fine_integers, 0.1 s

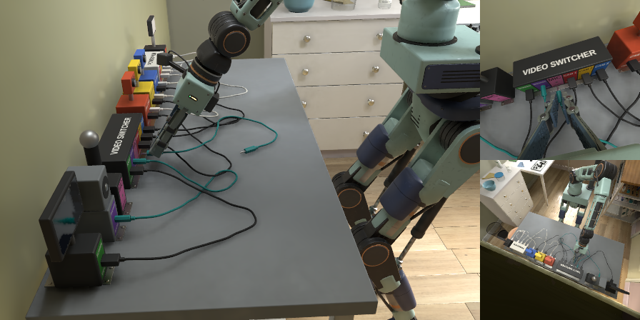R 670 249 849, 56 0 -83, -1 -100 -1, 10. Base. Camera 516 1093 1313, -2 -86 -51, -100 3 -2
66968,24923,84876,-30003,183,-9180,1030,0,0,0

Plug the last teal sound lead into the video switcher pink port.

67106,24881,84846,-30030,185,-9161,17,10,2,0
